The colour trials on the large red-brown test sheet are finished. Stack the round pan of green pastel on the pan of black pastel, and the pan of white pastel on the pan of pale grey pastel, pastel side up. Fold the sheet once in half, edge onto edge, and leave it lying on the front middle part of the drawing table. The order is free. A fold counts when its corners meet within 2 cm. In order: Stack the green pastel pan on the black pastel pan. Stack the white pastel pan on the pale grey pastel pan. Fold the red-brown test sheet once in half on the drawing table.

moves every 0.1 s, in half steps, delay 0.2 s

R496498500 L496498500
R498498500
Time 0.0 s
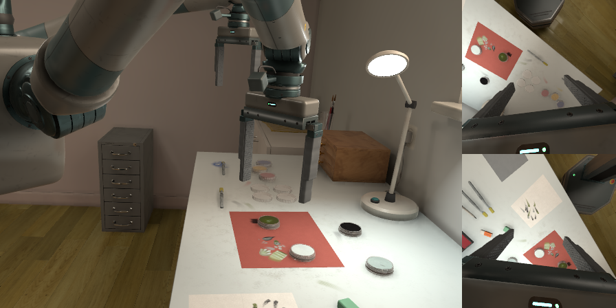C517 R525569423500600500427500569128e491474349 L507539552500600500427500568128e423486558

R498500500
R502502498502504500500e508516495
R504506498504506500500e511526489
R508512499504508502500e515538483
R510516499506510502500e519548481
R512522499506512504500e524560480
R514526501508514505500e526572476
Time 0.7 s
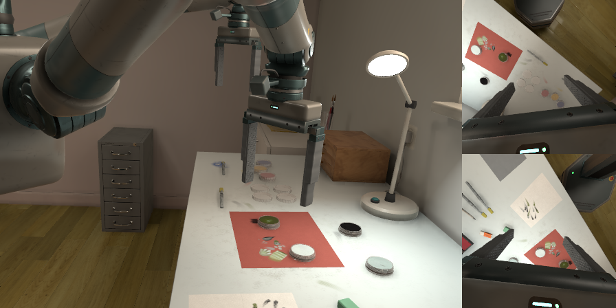C517 R526571423499600502430497571128e493479347 L507539552500600500427500568128e423486558

R518534505508516505500e532582478
R519540510508518507500e536592479
R519546515507518509500e541602485
R518550521507518509500e545610491
R518552531507518509500e548618500
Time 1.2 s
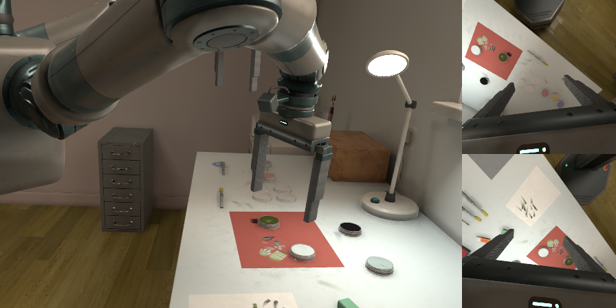C517 R530578424495600508439490578128e498494342 L507539552500600500427500568128e423486558

R517556539507518509500e550622508
R516558551507516511500e556626524
R513560561505514510500e559624537
R512558573503512510500
R510554583501512508500
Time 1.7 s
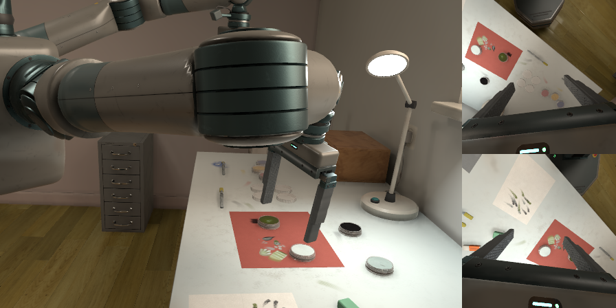C517 R534590432489598514449482584128e508518344 L507539552500600500427500568128e423486558

R507550591499510508500e566610579
R504544599498508506500e563604591
R502538606496504504500e564592607
R500530610494504502500e561578617
R497522614492502499500e557564621
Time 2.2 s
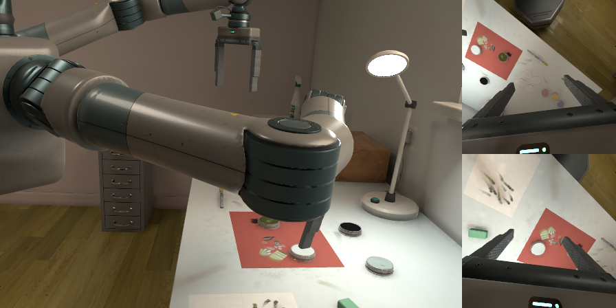C517 R536600450484598515456480587128e521539359 L507539552500600500427500568128e423486558

R495514614492502497500e551552622
R495506614492500493500e546538626
R494500610493500491500e541526625
R492494604491500489500e535516623
R490488600491500489500e529508619
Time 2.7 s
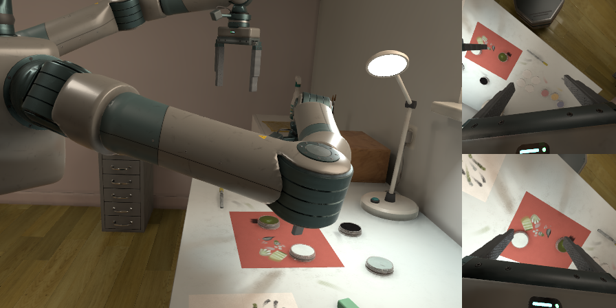C517 R536604473486599509457485589128e531549383 L507539552500600500427500568128e423486558

R489484591493500489500e523500612
R490480583493500487500e518496604
R490478575493498487500e515488595
R491478566495498488500
R492480556495500488500
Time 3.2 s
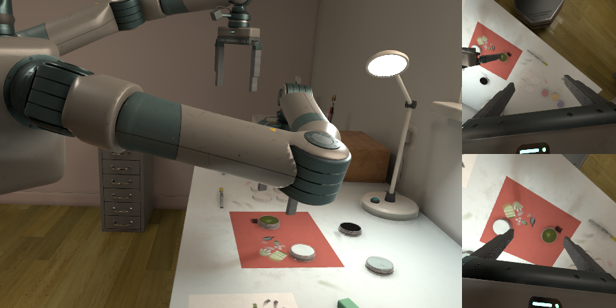C517 R535601492494600503456495589128e536549405 L507539552500600500427500568128e423486558

R493482544497500490500
R493484534497500492500
R496486524
hold
hold
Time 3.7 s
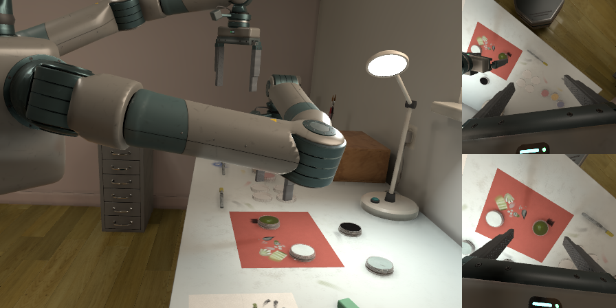C517 R534598500499600500455500589128e537548416 L507539552500600500427500568128e423486558

R496498502
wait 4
R494496500
hold
hold
R496496500
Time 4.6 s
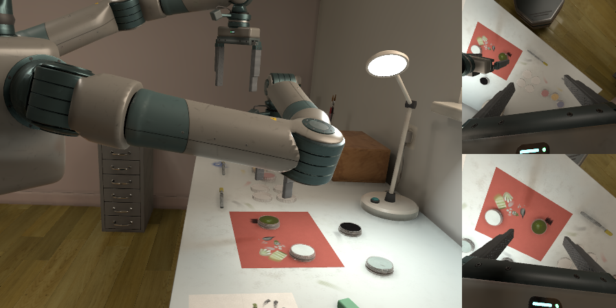C517 R534598500500600500455500589128e538548417 L507539552500600500427500568128e423486558

hold
hold
R496518500500500500487e500502500
R498542500500500500468
R498570500
R498584500500500498489
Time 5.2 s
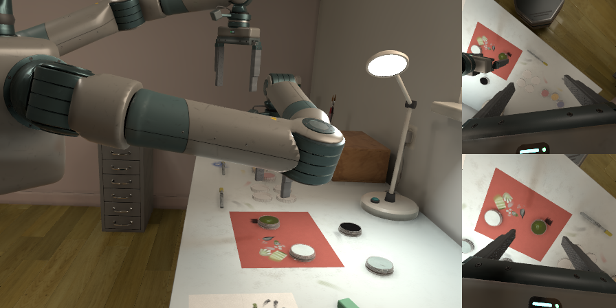C517 R534600501500600500455500589096e537548417 L507539552500600500427500568128e423486558

R498584500
R496570500
R496544500
R496522500
hold
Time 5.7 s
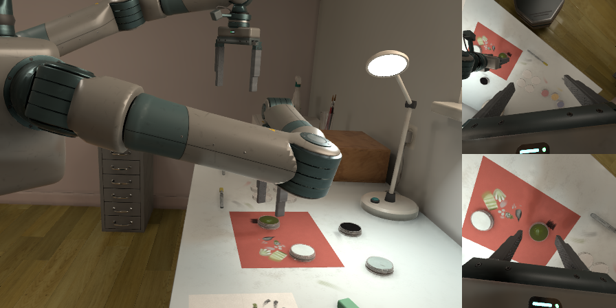C517 R534616500500600500455500589085e536555416 L507539552500600500427500568128e423486558

hold
hold
R498516500
R498532500
R498544500
R498540500
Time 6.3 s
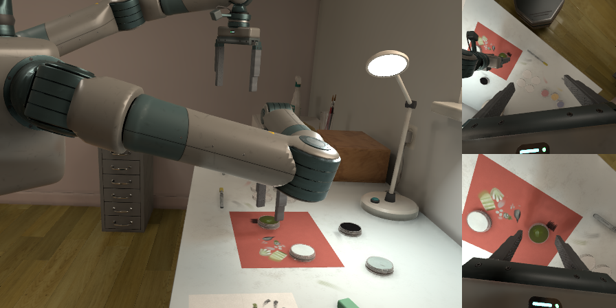C517 R534619501500600500455500589085e536556416 L507539552500600500427500568128e423486558

R498528500
hold
hold
R498498500500500500472
hold
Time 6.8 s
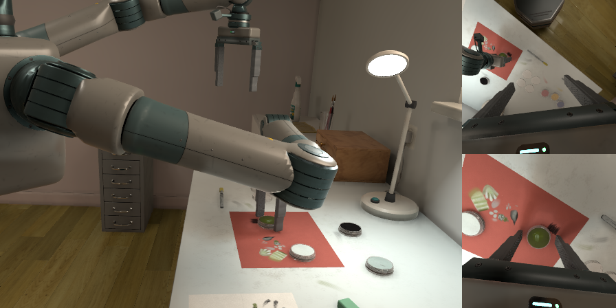C517 R534625501500600500455500589085e535559416 L507539552500600500427500568128e423486558

hold
hold
R498494500
R498476500
R504454500
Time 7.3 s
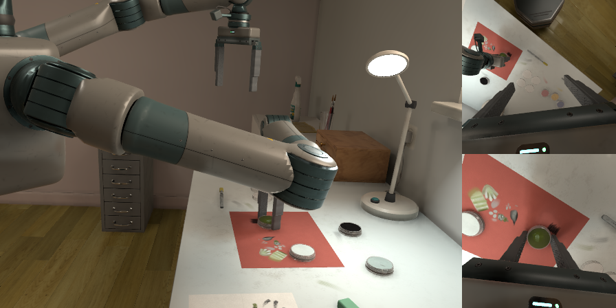C517 R534624501500600500455500589061e535559416 L507539552500600500427500568128e423486558

R526436498
R554432496
R589450491
R615472491
R631492488e503480508
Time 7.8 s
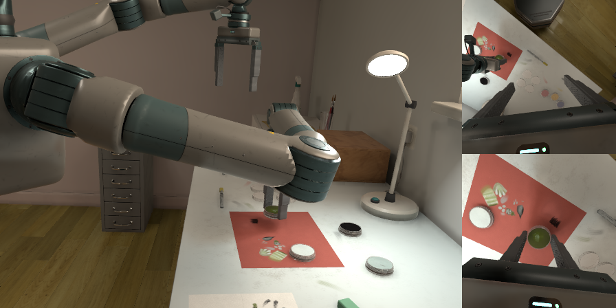C517 R541615500500600500455500589061e536554415 L507539552500600500427500568128e423486558

R637500488
R639504487
R637502488
R631502488
R619502489
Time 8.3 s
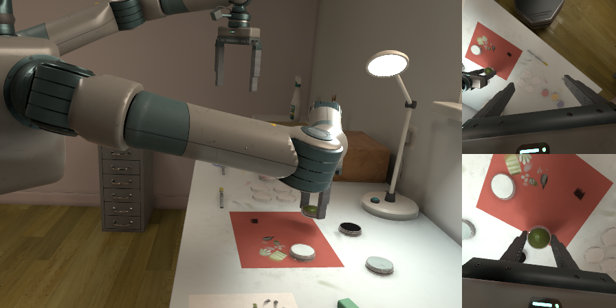C517 R568614498499600500455500589061e537550419 L507539552500600500427500568128e422486558

R599502492
R577500494
R546500496
hold
R506498498
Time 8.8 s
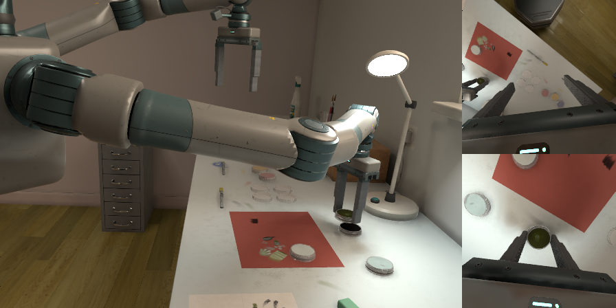C517 R588615496499600500455500589061e537549427 L507539552500600500427500568128e422486558

hold
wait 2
R498510502
R498524500
R498532500
R498528500500500500520
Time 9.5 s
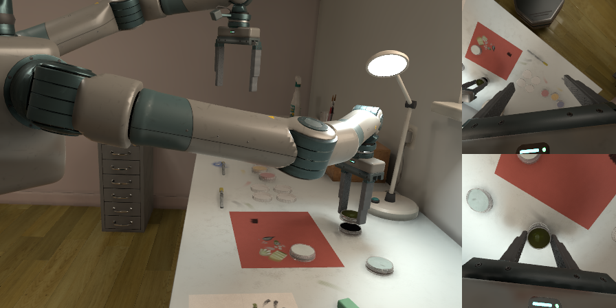C517 R589616496500600500455500589061e537549428 L507539552500600500427500568128e422486558

R496518500
hold
hold
R498494500
R496478498
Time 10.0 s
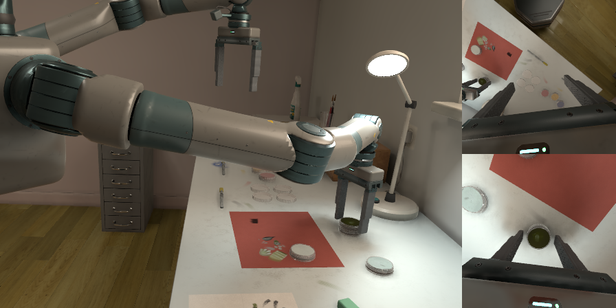C517 R589621496500600500455500589081e536551428 L507539552500600500427500568128e422486558

R492458493
R474446478500504500500e507478464
R453448460500508500503e507480434
R429466438500514500500
R414484423500516500500
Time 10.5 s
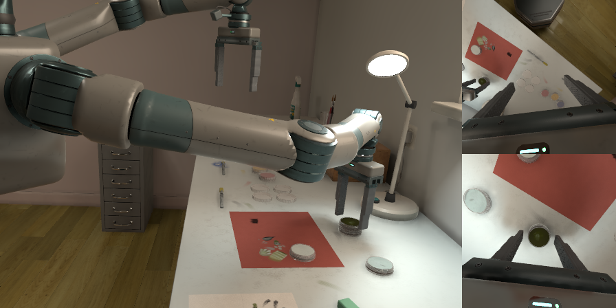C517 R587615494500600500456500590081e537549423 L507539552500600500427500568128e422486558

R402502414500518500500
R398508412500520502500
R396512412500520502500
R398512412500520502500
R406510419500518502500
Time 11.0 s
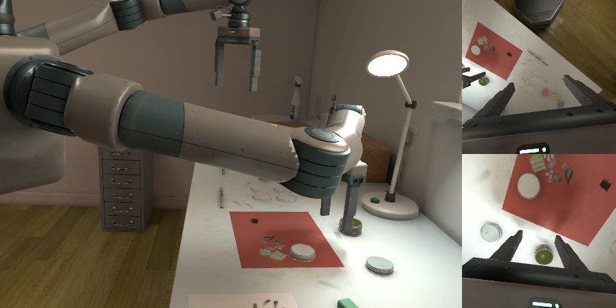C517 R570614479501600500467500594084e535549399 L507539552500600500427500568128e422486558

R413510425500516502500
R429508438500514502500e481488432
R444506452500510502500e486486451
R464502469
R479500484
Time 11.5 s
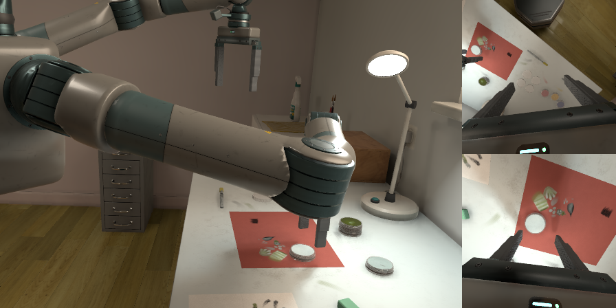C517 R553616464501600500478500598084e531547381 L507539552500600500427500568128e423486558

R490498495500502502500
hold
hold
hold
R498516500
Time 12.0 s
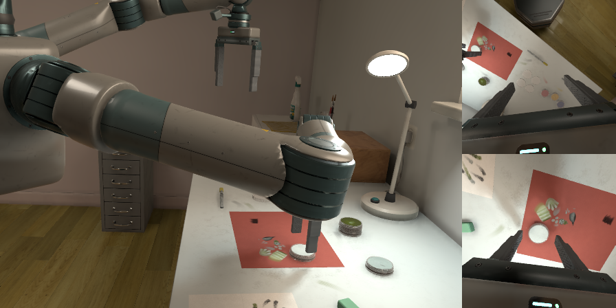C517 R550616462500600500480500598084e530546379 L507539552500600500427500568128e423486558

R498534500
R498546498
R498542500
R498528500
hold
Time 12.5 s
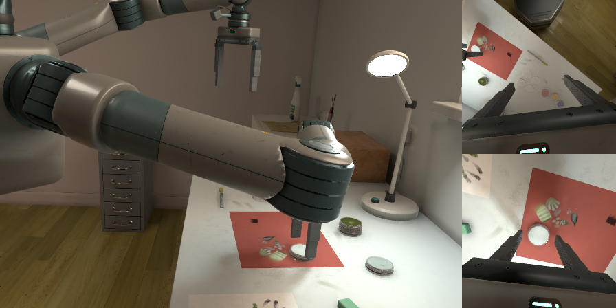C517 R550622462500600500480500598084e530548379 L507539552500600500427500568128e423486558

hold
R498498500500500500473
hold
hold
hold
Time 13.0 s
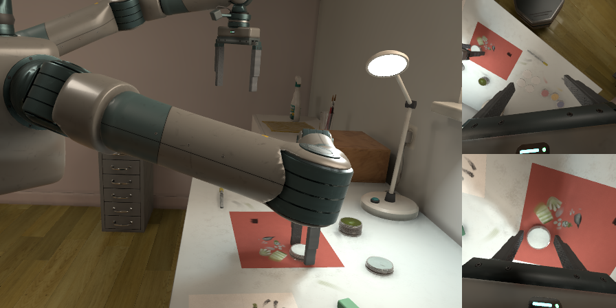C517 R550625462500600500480500598061e530549379 L507539552500600500427500568128e423486558

R496494500
R498476500
R504454498
R527438492
R553434486
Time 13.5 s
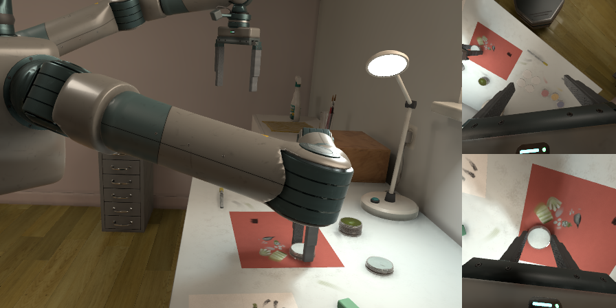C517 R551622462500600500480500598061e530548379 L507539552500600500427500568128e423486558

R586452477
R610474472
R627492468
R633500466
R627504468e513500539
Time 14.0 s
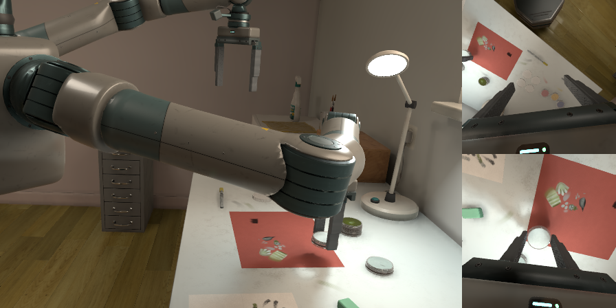C517 R567614457499600500480500598061e531546381 L507539552500600500427500568128e423486558

R615504471
R594502475
R574502480
R547500486
hold
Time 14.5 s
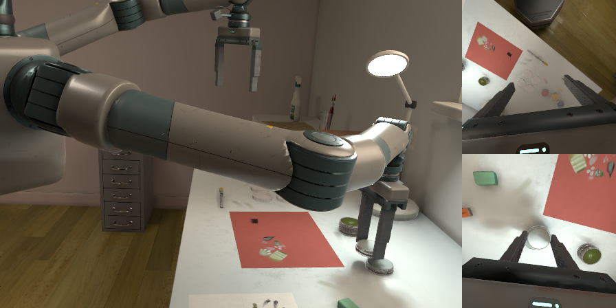C517 R590615452499600500480500598061e533546388 L507539552500600500427500568128e422486558

hold
hold
hold
R498510502
R498524502
R498532502
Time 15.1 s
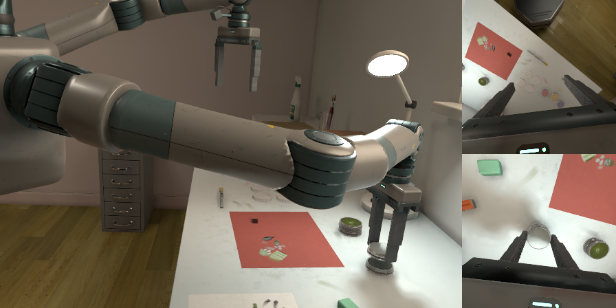C517 R593615451500600500480500598061e534546389 L507539552500600500427500568128e422486558

R498528500500500500520
R498516500
hold
hold
R496496500
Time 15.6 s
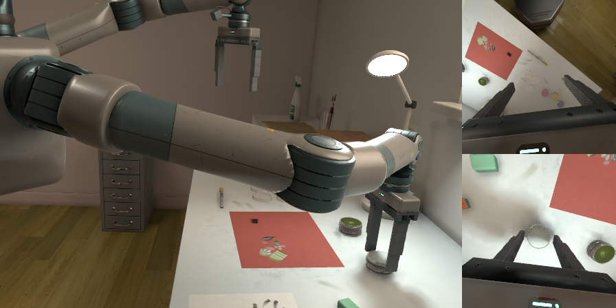C517 R593621451499600500480500598081e534548390 L507539552500600500427500568128e422486558

R496476502
R490456505
R468444522
R441448542500502498500
R413466562500506500500
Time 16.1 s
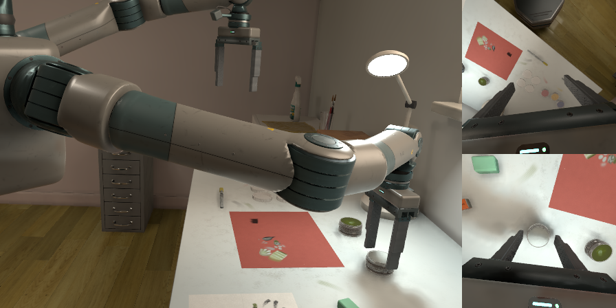C517 R592616452500600500480500598081e534547389 L507539552500600500427500568128e422486558

R396486574500508500500
R387500582500508500500e504510522
R383508585500508500500e506512531
R381508585500508502500
R381510585500508502500
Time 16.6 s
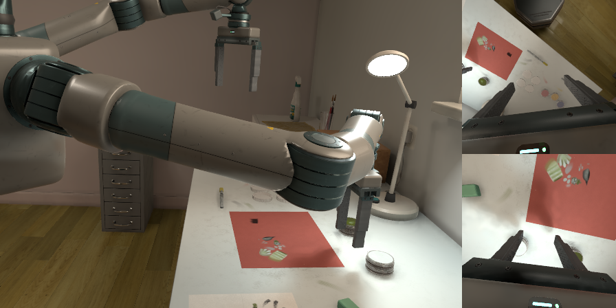C517 R573613466501600500485500599081e534547390 L507539552500600500427500568128e423486558

R383514583500508502500
R390522578502508502500
R411538561
R437552543
R464554525
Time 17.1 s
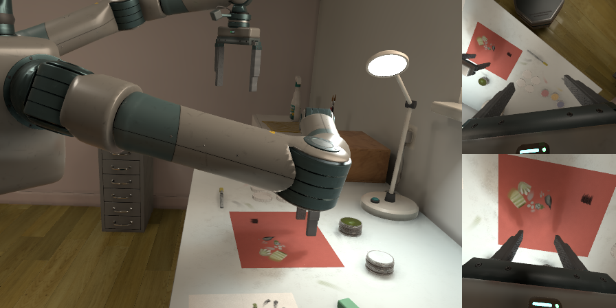C517 R551617483500600500490500599081e535552399 L507539552500600500427500568128e423486558

R481546513500500500500
R492528503
hold
hold
hold
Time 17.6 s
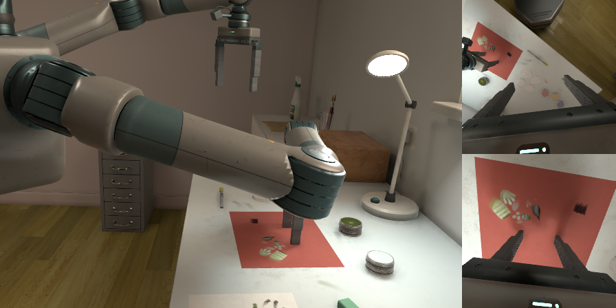C517 R547625486500600500490500600081e534556402 L507539552500600500427500568128e423486558

hold
R491504491 L489514487494500494496
R481504485 L478530474491498489489
R470504476500502500500 L461552459483496483500
R458504471500504500500e496496472 L450566446478496478481
R446504468e496494472 L443578433472494474500
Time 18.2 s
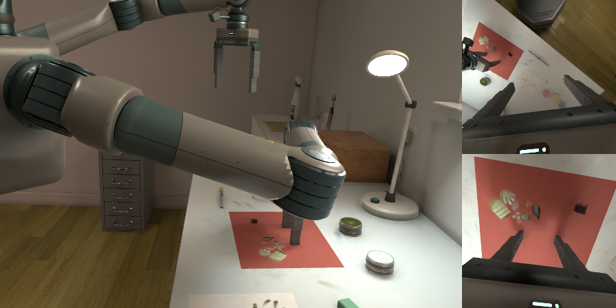C517 R546625485500600500490500600081e534556400 L505542550503600497427504568128e418487565

R434504469500506502500 L438586425468494469482
R422504474500506502500 L434590421466494467500e404568601
R413504481500506502500 L432592419464494467492e405576593
R409504487500506500500 L432592417464494467500e412584581
R406504491 L432592419464494469492e414590574
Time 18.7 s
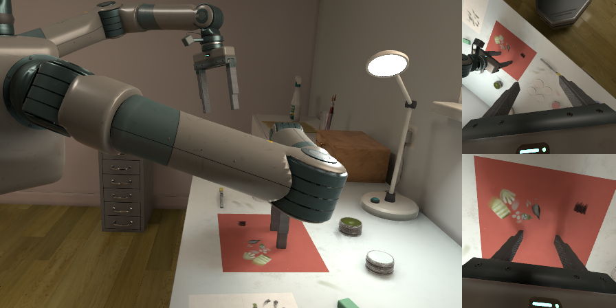C517 R535625480500600500494500600081e533555394 L494558537522595480428530562094e399497586

R406504493500504502500 L430592418466496469500
R406504495 L430590420466496469492
R410504495500502502500 L430588420466496467500
R416504494 L432588421464494467492
R424504494 L430588420464494467500
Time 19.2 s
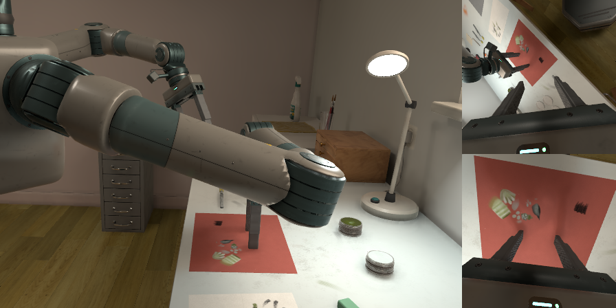C517 R517625478500600500497500600081e533558395 L481577522543581461435558549078e383515599

R434504495 L430586420466496467492
R446504496 L430584422466496469500e417688508
R458504497 L432580425468494469492e414686493
R472504498 L432580425468494467500e407680479
L432582425468494467492e401678462
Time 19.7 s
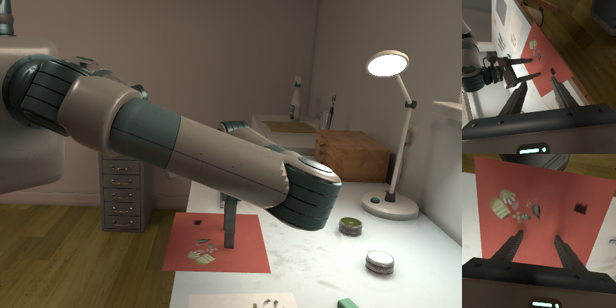C517 R504625478500600500497500600081e533561398 L468595507560559446449580530054e367549603

L435580429470496470500e398670450
L443574435472496472500e398658438
L458570441476496474494e403650426
L482574446478496476500e424642414
L506574452481496481496e450626414
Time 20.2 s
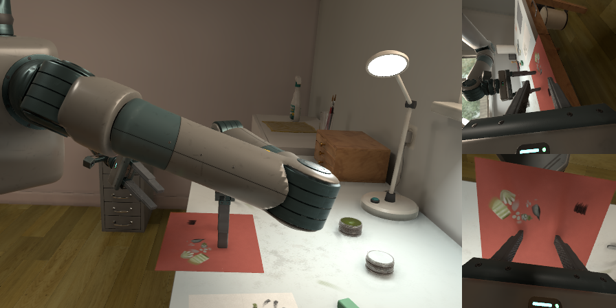C517 R502625478500600500497500600081e533561399 L456611493572533439466593510040e348583594

L525564464e487592431
L530546476494498494500e510556455
L523526488e516526477
L512512495e511510491
Le506502498
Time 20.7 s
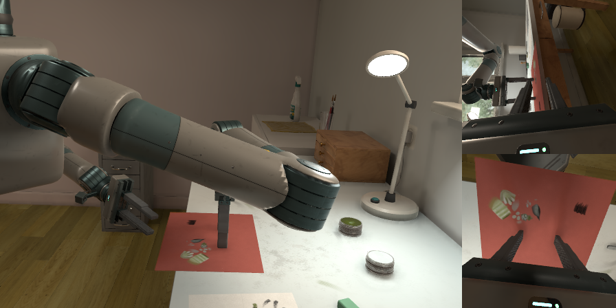C517 R502625478500600500497500600081e533561399 L458624485576519438475597500036e343601581

hold
hold
L513498487
L528498474
L547500461
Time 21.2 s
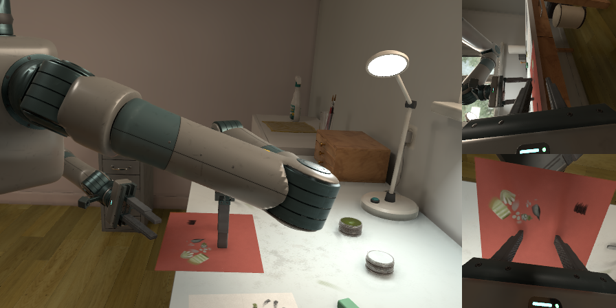C517 R502625478500600500497500600081e533561399 L459625484576519438476597500036e344601581

L556500456
L551498458e562522473
L543498465e552518478
L526498478e533510485
Le519506493
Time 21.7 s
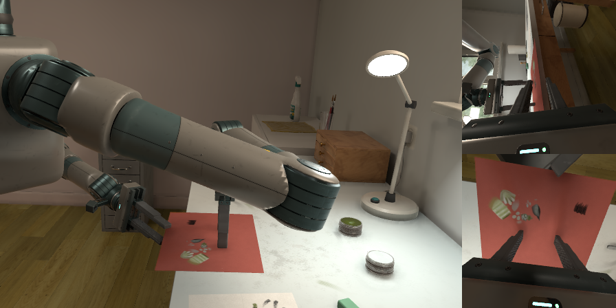C517 R502625478500600500497500600081e533561399 L468625477576519438475597500036e355606576

hold
L500498498500500498464
hold
hold
hold
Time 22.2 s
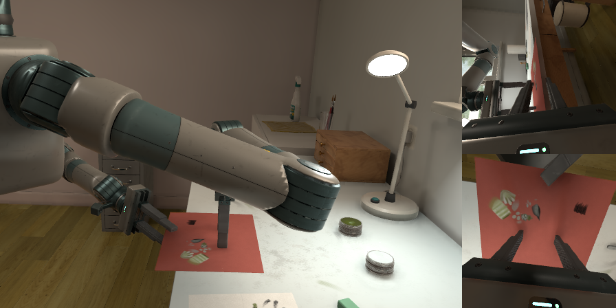C517 R502625478500600500497500600081e533561399 L471625475576519438476597500012e357607574

R498500500 L498498500500500502500
R498480498 L498488500500500506500
R500454496500500502490 L498474500499500514500e530466526
R513424491499500510489 L498448500498500524500e557438544
R525410484498500520476 L498424500497500534500e582408558
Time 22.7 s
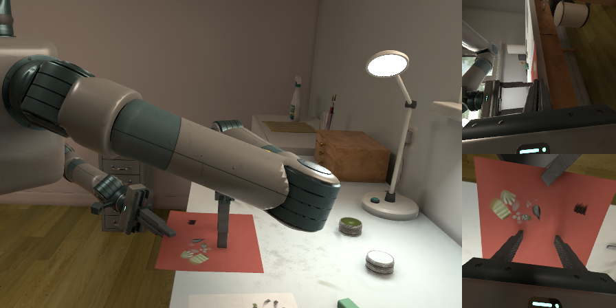C517 R502623478500600500497500600070e533560399 L471624475576520438473596499002e359606576

R544410475500500528500 L498404500499500542500e605380566
R554416470499500534484 L498390498498500546500e621354565
R561428467499500534500 L496380498498502548500e626332560
R559438468500500530490 L494378498500502550500e623316550
R550450472500500524500 L492382497500502550500e611304539
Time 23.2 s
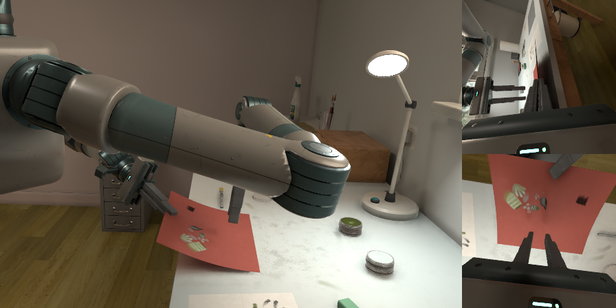C517 R511607473482598499497500600030e533550390 L471605475568539438449586498002e378583587

R538462479499500518500 L492386499500500550500e598294528
R523476486499500512500 L492396497498500550500
L494404500498500552500
L498418500498500552500
L504430498498500550500
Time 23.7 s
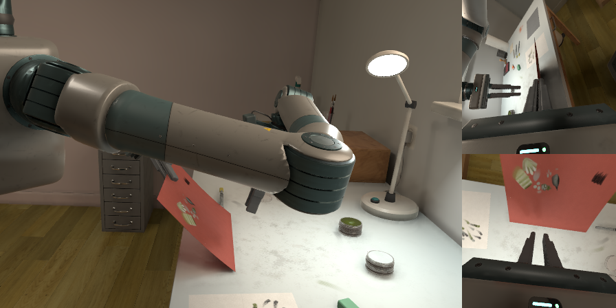C517 R518600469469595499497500600020e532547385 L471583475550560438422563498002e398545592

L514444497496500548500
L524454498496500546500
R498498500 L532464500497500544500
L534470501497500542500
L534478499497500538500
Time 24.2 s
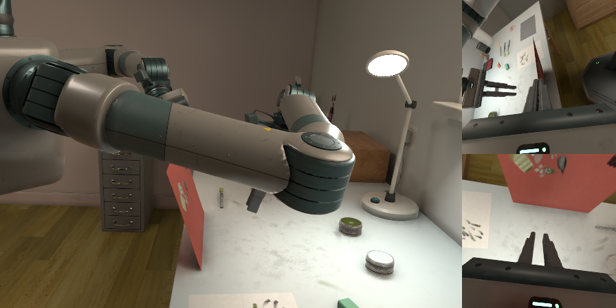C517 R519600469469595499497500600020e532547385 L475573475528572437406534497002e407524587

L532484498497500534500
L524494498498500526500
L518502499498500520500
L512512501499500510500
L508520501500500500500
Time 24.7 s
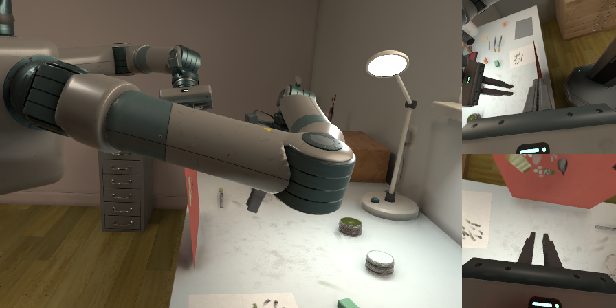C517 R519600469469595499497500600020e532547385 L481570475511576436401512497002e415523580

L504524500501500484500e489510511
L500526500502498468500
L498526502503498458500
L494526502502500452500
L494526500502500452500
